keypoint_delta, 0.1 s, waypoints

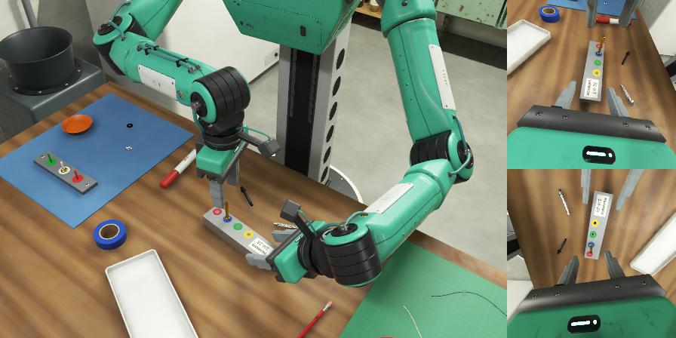R -52 631 611, 0 100 0, -38 0 -92, 50. L 22 701 534, -58 61 53, 67 0 74, 60. Camera 734, 0 69 73, 100 0 0

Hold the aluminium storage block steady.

R500500500 L498511503499500499499501499
